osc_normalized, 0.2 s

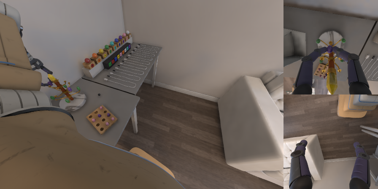R 340 -375 302, 0 0 -100, 0 100 0, 126, tips 0 -74 146, 0 74 147. L 149 748 190, 0 0 -100, 94 34 0, 11, tips 0 12 146, 0 -16 146. Base. Head 32 50. Camera 87 43 585, 54 34 -77, 53 -85 0

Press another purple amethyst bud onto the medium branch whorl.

[0.000, 0.000, 0.000, 0.000, 0.000, 0.000, -1.00, 0.000, 0.000, 0.000, 0.000, 0.000, 0.000, 0.006, 0.013, -0.046, 0.000, 0.000, 0.000, 1.00, 0.000, 0.000, 0.000, 0.000, 0.000, 0.000, 0.000, 0.000, 0.000, 0.000, 0.000]
